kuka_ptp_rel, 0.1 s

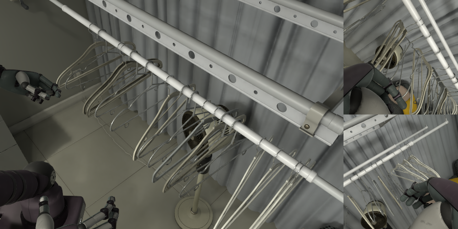R joints -47 -31 -1 107 -4 54 61, 340 -71 1430, -3 87 -50, 100 1 -5, 114, tips 15 -24 137, 21 109 141, 4 109 141, -13 110 136, -28 111 118. L joints 92 -64 -13 106 64 113 43, 184 249 1430, 83 -54 -11, -41 -75 52, 9, tips 15 -24 140, 15 -61 141, 7 -35 80, -9 -32 70, -22 -32 62. Torso joints 509. Camera 521 -338 1962, 1 70 -71, 100 2 3

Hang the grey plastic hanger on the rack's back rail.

L: PTP_REL {A1 0.03, A2 -0.04, A3 0.02, A4 0.12, A5 -0.01, A6 -0.03, A7 -0.06}
SET_torso({t1 -6.7})
